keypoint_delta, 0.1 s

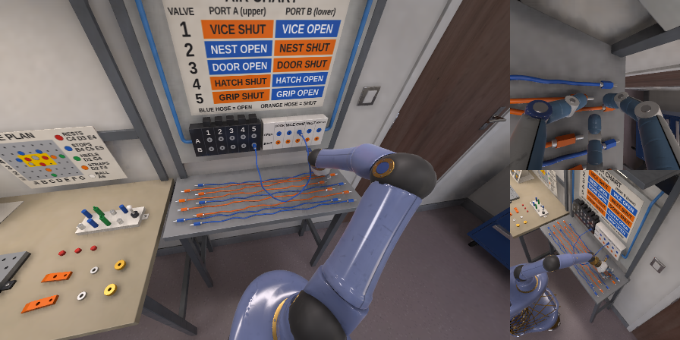R 345 571 654, 42 72 56, 91 -35 -24, 24, tips 0 -20 147, 17 10 147, -18 10 147. Base. Head -10 41. Camera 617, 0 66 75, 100 0 0

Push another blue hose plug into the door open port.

R500500500499499500499499500i500500500m500500500 B500500500
